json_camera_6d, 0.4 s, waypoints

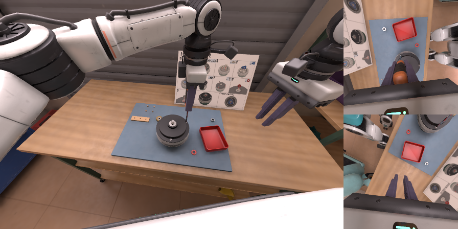R 311 15 385, -1 66 75, -22 -74 64, 20. L 64 -38 439, 0 65 76, -3 76 -65, 29. Base. Head -8 49. Camera 510, 0 -66 -75
{"right": {"position": [0.311, 0.015, 0.385], "rotation": [-0.976, 0.160, -0.146, -0.216, -0.736, 0.641], "gripper": 0.020}, "left": {"position": [0.064, -0.038, 0.439], "rotation": [1.000, 0.024, -0.019, -0.030, 0.758, -0.652], "gripper": 0.029}, "base": [0.000, 0.000, 0.000], "head": [-0.143, 0.855]}

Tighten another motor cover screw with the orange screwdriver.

{"right": {"position": [0.311, 0.015, 0.385], "rotation": [-0.976, 0.159, -0.146, -0.216, -0.736, 0.641], "gripper": 0.020}, "left": {"position": [0.065, -0.039, 0.441], "rotation": [0.555, 0.628, -0.545, -0.832, 0.421, -0.362], "gripper": 0.000}, "base": [0.000, 0.000, 0.000], "head": [-0.143, 0.855]}
